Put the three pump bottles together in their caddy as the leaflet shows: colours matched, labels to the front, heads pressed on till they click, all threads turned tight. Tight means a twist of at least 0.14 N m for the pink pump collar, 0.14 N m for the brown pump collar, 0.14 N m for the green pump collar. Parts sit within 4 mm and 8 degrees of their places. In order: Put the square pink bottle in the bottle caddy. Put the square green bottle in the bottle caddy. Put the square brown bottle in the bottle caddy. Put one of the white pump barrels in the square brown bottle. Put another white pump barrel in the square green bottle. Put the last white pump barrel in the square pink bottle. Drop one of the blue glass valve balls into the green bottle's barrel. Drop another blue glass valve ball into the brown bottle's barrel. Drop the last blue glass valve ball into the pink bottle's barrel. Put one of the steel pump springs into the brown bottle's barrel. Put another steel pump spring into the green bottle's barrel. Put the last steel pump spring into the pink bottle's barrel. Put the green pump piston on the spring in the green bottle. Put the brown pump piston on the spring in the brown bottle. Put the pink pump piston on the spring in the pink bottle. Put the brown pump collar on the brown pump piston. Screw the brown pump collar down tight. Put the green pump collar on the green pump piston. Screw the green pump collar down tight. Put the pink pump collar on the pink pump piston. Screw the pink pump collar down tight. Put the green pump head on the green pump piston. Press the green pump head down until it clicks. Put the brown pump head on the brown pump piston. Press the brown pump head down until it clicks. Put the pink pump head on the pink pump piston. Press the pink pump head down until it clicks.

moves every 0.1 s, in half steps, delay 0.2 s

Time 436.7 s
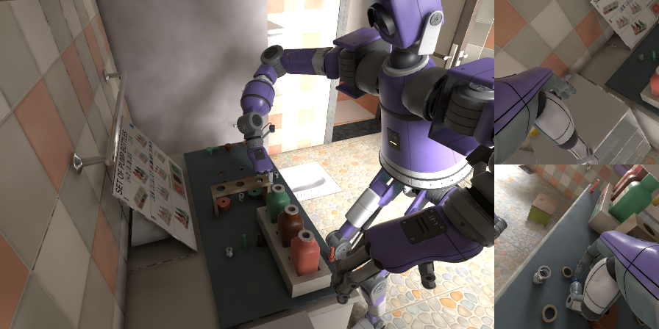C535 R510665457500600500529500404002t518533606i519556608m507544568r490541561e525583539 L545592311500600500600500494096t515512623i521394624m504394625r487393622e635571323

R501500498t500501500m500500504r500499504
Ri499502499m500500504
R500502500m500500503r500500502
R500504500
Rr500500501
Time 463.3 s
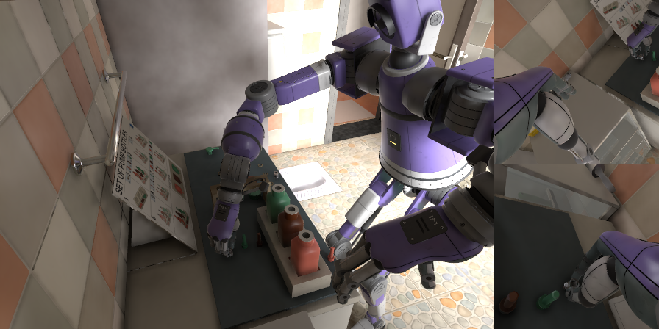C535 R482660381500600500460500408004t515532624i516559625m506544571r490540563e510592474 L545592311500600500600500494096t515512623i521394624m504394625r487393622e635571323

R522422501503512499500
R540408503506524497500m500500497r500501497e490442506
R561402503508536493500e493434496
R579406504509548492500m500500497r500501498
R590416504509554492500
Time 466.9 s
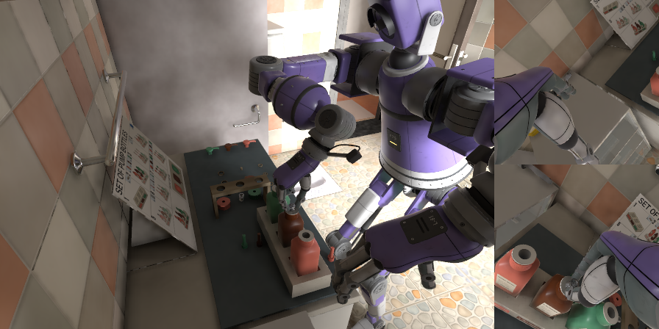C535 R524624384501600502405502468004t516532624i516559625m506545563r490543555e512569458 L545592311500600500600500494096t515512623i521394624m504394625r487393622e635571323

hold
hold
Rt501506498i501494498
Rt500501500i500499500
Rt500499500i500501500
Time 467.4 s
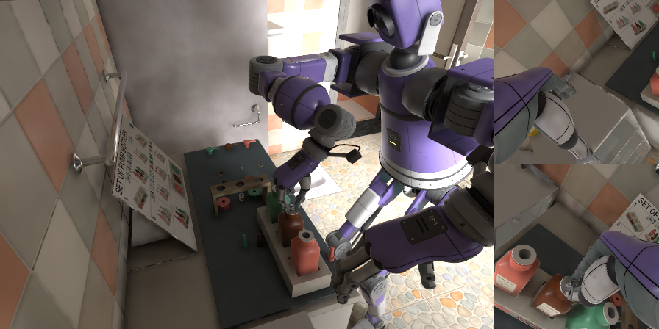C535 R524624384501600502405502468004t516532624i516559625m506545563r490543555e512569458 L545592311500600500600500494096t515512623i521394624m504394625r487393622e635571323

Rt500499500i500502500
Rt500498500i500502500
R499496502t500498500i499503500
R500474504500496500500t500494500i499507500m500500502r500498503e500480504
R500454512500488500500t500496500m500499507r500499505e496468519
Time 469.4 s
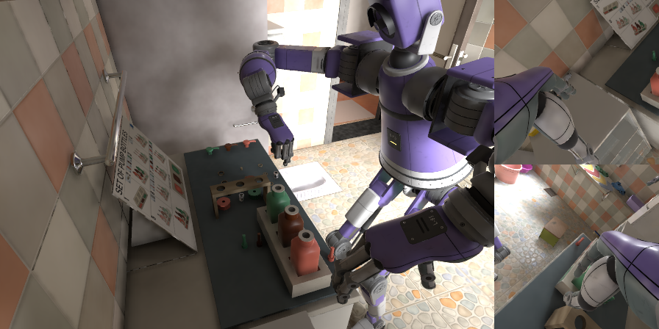C535 R522624437498600500558501419016t515525624i515568626m507544574r490540566e516574527 L545592311500600500600500494096t515512623i521394624m504394625r487393622e635571323

R497548593502402497500
R496568586503410499500e499522495
R499582562503434499500e498522492
R500586539503460499500e497526489
R501570519504480500500
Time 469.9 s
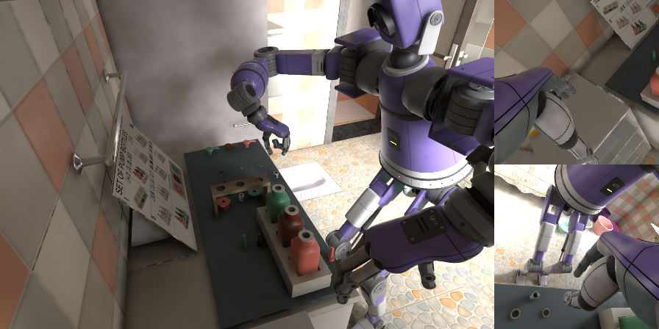C535 R521633459500600499599500484016t515525624i515568626m507544574r490540566e517580528 L545592311500600500600500494096t515512623i521394624m504394625r487393622e635571323

R500546507
R499522502
R500508500500500500500
hold
hold
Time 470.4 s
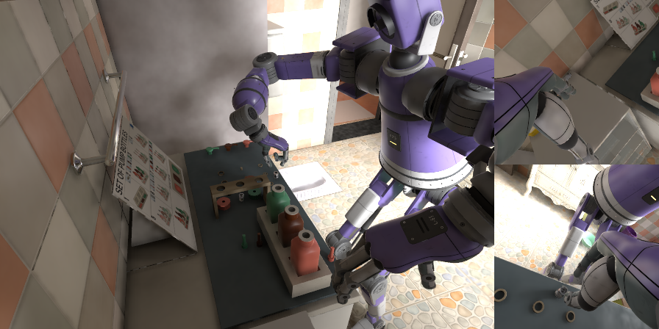C535 R520650466500600500599500511016t515525624i515568626m507544574r490540566e516585526 L545592311500600500600500494096t515512623i521394624m504394625r487393622e635571323

R500518500
R502536501
R502540501
R498532499
R500524500
R500516500
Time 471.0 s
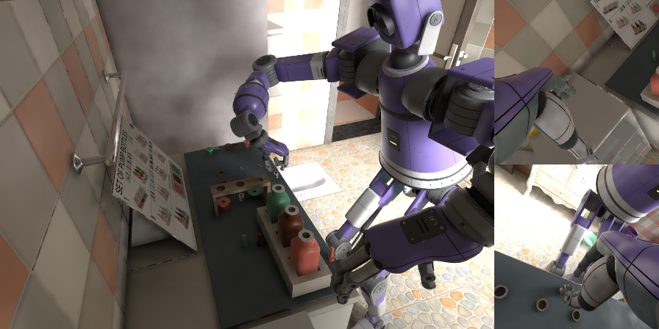C535 R521656466500600500599500511016t515525624i515568626m507544574r490540566e516588526 L545592311500600500600500494096t515512623i521394624m504394625r487393622e635571323

R500508500
hold
hold
R500500500t500503500i500496500
Rt500505500i501494500
Rt500505500i501494500
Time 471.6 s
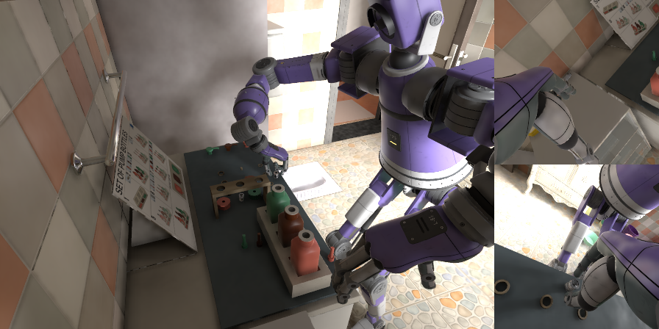C535 R521660466500600500599500511016t515525624i515568626m507544574r490540566e516589525 L545592311500600500600500494096t515512623i521394624m504394625r487393622e635571323

Rt500505500i501494500
Rt500504500i500494500
Rt500504500i500494500
Rt500502499i500496499
Rt500507498i501493497m500500498r500500499
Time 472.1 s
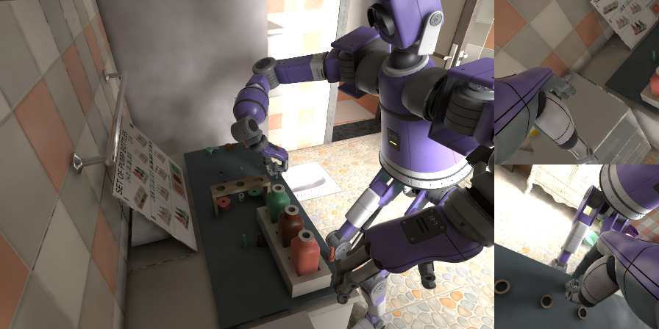C535 R521660466500600500599500511006t515532625i516561626m507544574r490540566e516589525 L545592311500600500600500494096t515512623i521394624m504394625r487393622e635571323

Rt501511496i502489495m500500497r500500497
Rt501512496m500500497
R500498500t501512496i502489496m500500497r500500497
R500486500t501512497i502489497m500500497r500500497
R500470496500502500500m500500497
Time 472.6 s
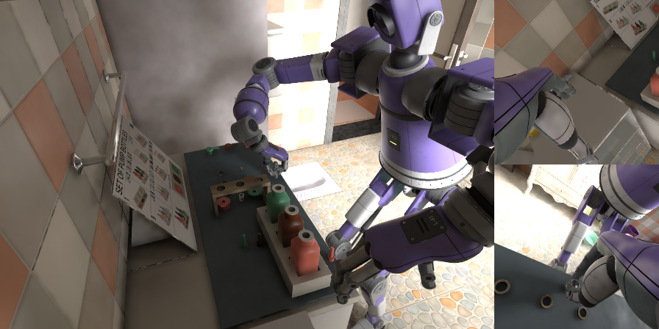C535 R521660466500600500599500511004t515532624i516559625m507544571r490541563e516589525 L545592311500600500600500494096t515512623i521394624m504394625r487393622e635571323

R500452477501512503500t501511497m500500497r500501497
R498438455500526504500e491474492
R497432426500540507500m500500497r500501497e484472479
R495430405500552507500e479474465
R498432397502558508500m500500497r500501498e477474459
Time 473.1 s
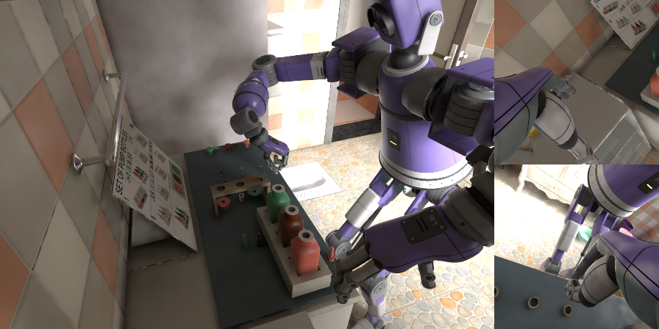C535 R521652463499600500600501505004t515533624i516559626m507544567r490541559e516586525 L545592311500600500600500494096t515512623i521394624m504394625r487393622e635571323

R496432391501560510500
R495432393502558508500
R494432395504558509500
R494432390504560509500e480454431
R496434391505560507500e484448419
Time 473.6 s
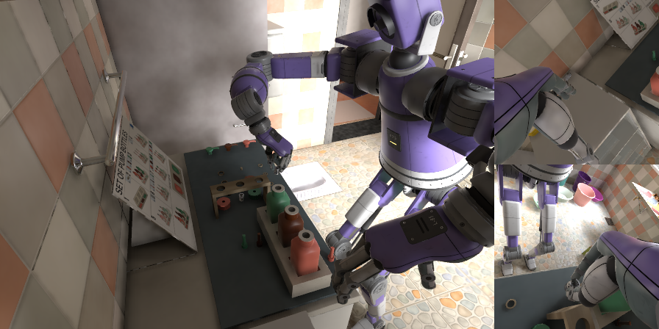C535 R519632434491599506588510453004t515533624i516559626m507544563r490543556e509579512 L545592311500600500600500494096t515512623i521394624m504394625r487393622e635571323

R494450402506556506500e491454421
R494466411506550506500e496462428
R495500444502532504500
R497524477501512503500
R499524497
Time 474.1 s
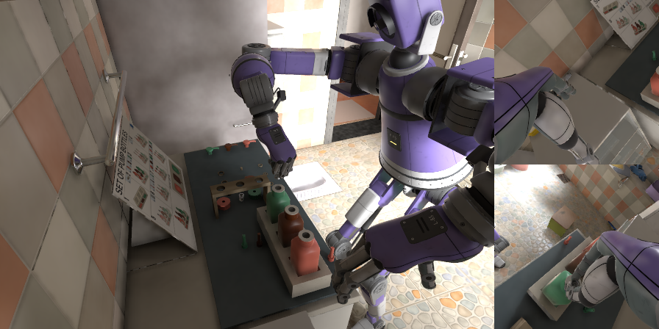C535 R518617408491598517552519417004t515533624i516559626m507544563r490543556e506567492 L545592311500600500600500494096t515512623i521394624m504394625r487393622e635571323

hold
hold
hold
R499502502496500500500
R499506502491500499500
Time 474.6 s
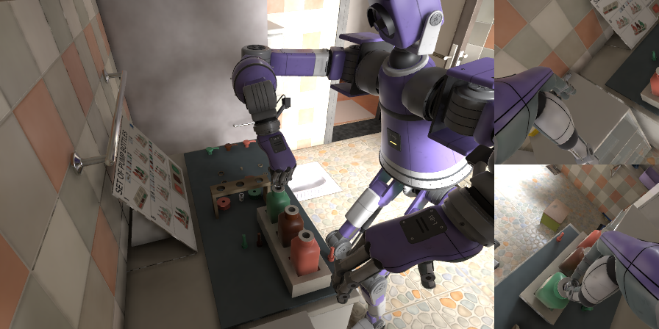C535 R518620405491598518547520414004t515533624i516559626m507544563r490543556e506568489 L545592311500600500600500494096t515512623i521394624m504394625r487393622e635571323

R499508502491500499500
R501508498t502511497m500501499
R501506498497500501500
R501504498495500497500
R499504502488500493500
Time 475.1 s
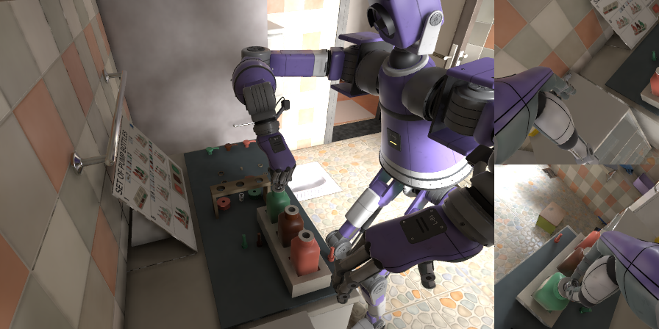C535 R518622405491599513547515413004t515533624i516559626m507544563r490543556e506570492 L545592311500600500600500494096t515512623i521394624m504394625r487393622e635571323

R496506507480500491500
R495508509477500489500
R495508509479500488500
R497508505484500491500
hold
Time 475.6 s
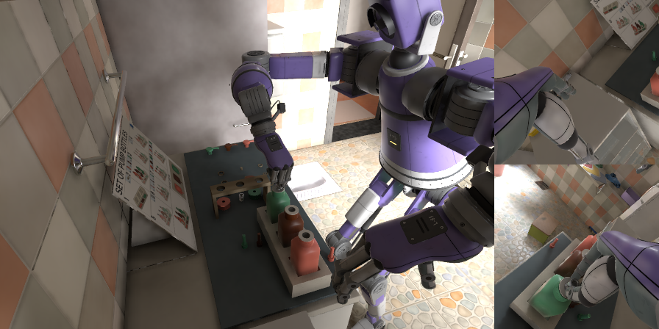C535 R517623405496600502548504412004t515533624i516559626m507545563r490543556e506575499 L545592311500600500600500494096t515512623i521394624m504394625r487393622e635571323

hold
R502500501
hold
hold
hold
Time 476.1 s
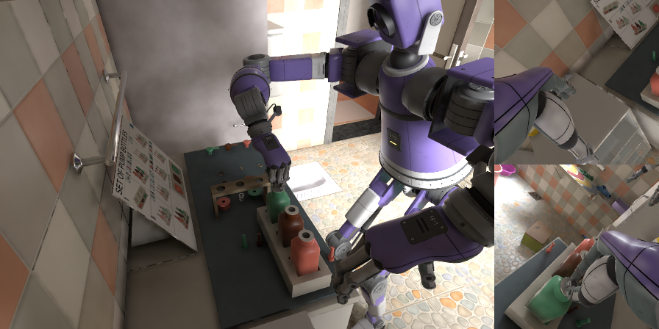C535 R517624405501600493547493412004t516533624i516559626m507545563r490543556e507579502 L545592311500600500600500494096t515512623i521394624m504394625r487393622e635571323

Rt501506498i501494498
Rt501500500i500499500
Rt500499500i500501500
Rt500499500i500502500
Rt500498500i500502500
R499496502t500497500i500503500
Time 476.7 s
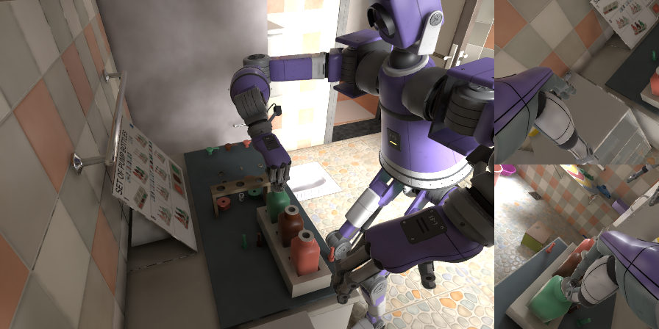C535 R517624406501600493547493412007t516531624i516560626m507545563r490543556e507578502 L545592311500600500600500494096t515512623i521394624m504394625r487393622e635571323

R494476506501504498500t499494500i499507500m500499504r500499504e500482507
R485458517503512495500t499496500r500499505e502472520
R463468548508536486500m499499508r500499505e511478553
R438490582511560477500m499500505r500499505e523488583
R425510602510574471500i500500499m500501504r500499505e536498602
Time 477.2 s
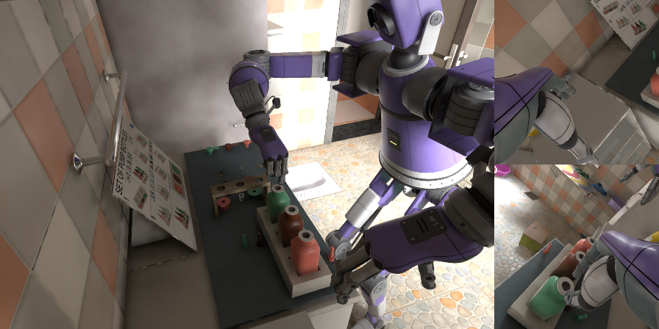C535 R516619407502600494544493410015t515526624i516567626m507544566r490542559e507575504 L545592311500600500600500494096t515512623i521394624m504394625r487393622e635571323

R420524606507578467500m500500502e543506601
R423544605503576467500m500500502e548514593
R425562602499574469500m500500502
R439586585495560476500m500500502
R456606564496544484500
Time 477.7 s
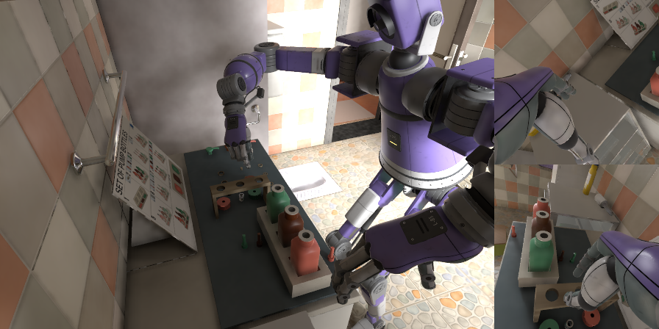C535 R496624435528595490472498404016t515525624i515568625m506544572r490540566e517575529 L545592311500600500600500494096t515512623i521394624m504394625r487393622e635571323

R471612541497528489500m500500501
R486602520499514495500
R497576505500506500500e496520491
R500548500
R500522500
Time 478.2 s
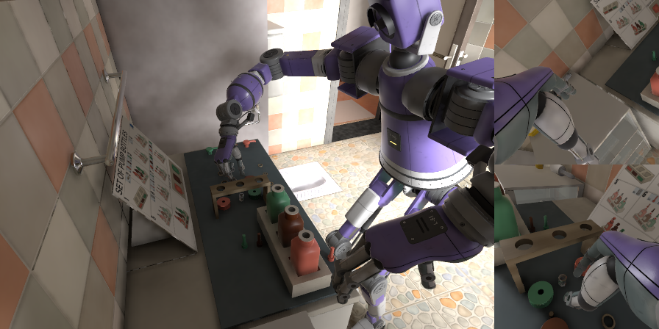C535 R487651447535591478445500417016t515525624i515568625m506544574r490540566e524584537 L545592311500600500600500494096t515512623i521394624m504394625r487393622e635571323

R500508500
hold
hold
R496500484
R492502470
R493502468
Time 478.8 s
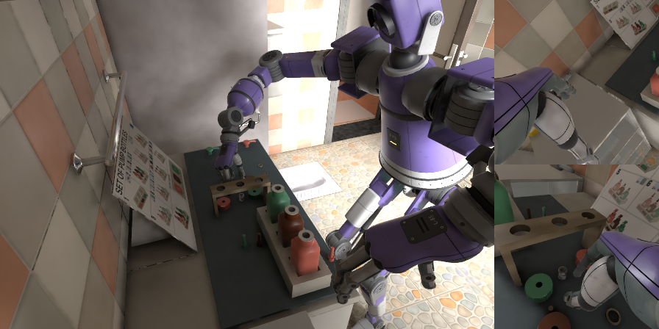C535 R487655447534591478445500417016t515525624i515568625m506544574r490540566e523586536 L545592311500600500600500494096t515512623i521394624m504394625r487393622e635571323

R496502475
R499506481
R504510486
R510512487
R512514491
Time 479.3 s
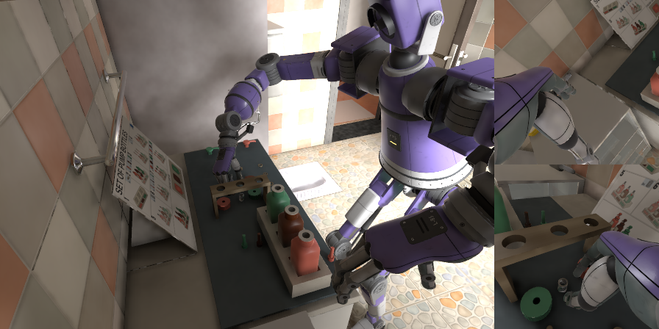C535 R486656441534591478445500417016t515525624i515568625m506544574r490540566e520587531 L545592311500600500600500494096t515512623i521394624m504394625r487393622e635571323

R512516491
R511514493
R507508495
hold
hold
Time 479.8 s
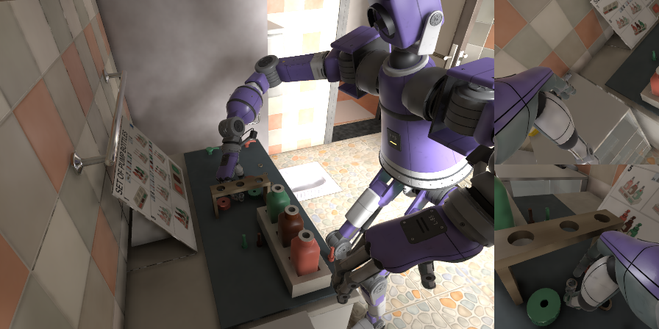C535 R489660438534591478445500417016t515525624i515568625m506544574r490540566e519589529 L545592311500600500600500494096t515512623i521394624m504394625r487393622e635571323

hold
Rt500505500i499497500
hold
Rt500505500i500496500
Rt500504500i500496500
Rt500504500i500496500
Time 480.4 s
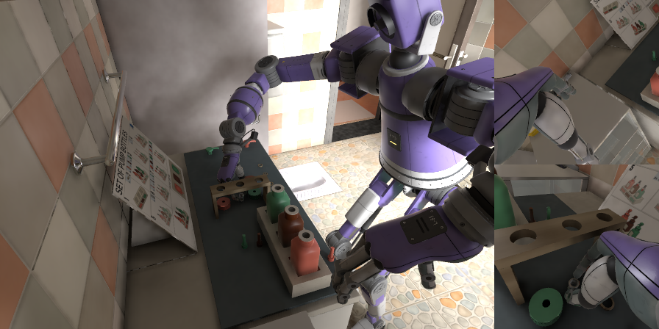C535 R489660437534591478445500417010t515530624i515566625m506544574r490540566e519589529 L545592311500600500600500494096t515512623i521394624m504394625r487393622e635571323

Rt500504500i500496500
Rt500505500i501496500
Rt500502499i500498499
Rt501506498i501494498m500500499r500500499
Rt501510497i501490497m500500497r500500497
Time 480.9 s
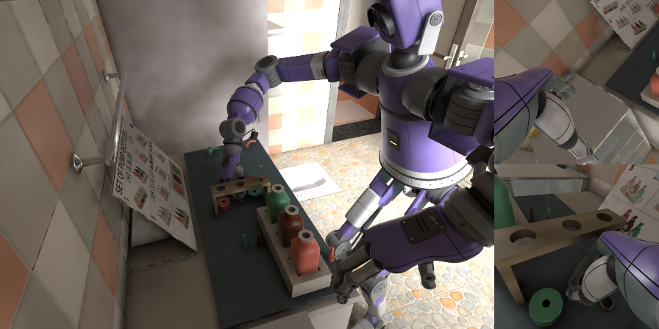C535 R489660438534591478445500417004t515534625i515562626m506544574r490540566e519589529 L545592311500600500600500494096t515512623i521394624m504394625r487393622e635571323

R497496501t501511496
R493488505t501511496i501490497m500500497r500500497
R489484507i502489497m500500497r500500497
R488482509m500500497
R489484512m500500497r500500497
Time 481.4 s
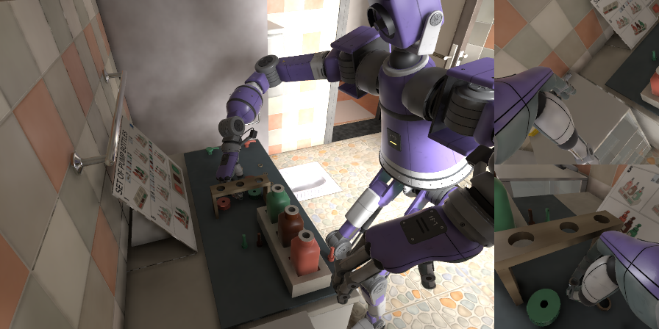C535 R488658438534591478445500417003t515535624i515561625m507544570r490541562e519589530 L545592311500600500600500494096t515512623i521394624m504394625r487393622e635571323

R490486513
R495490520m500500497r500501497
R503494532
R509480533t502511497m500500497r500501498
R509448521e514470527
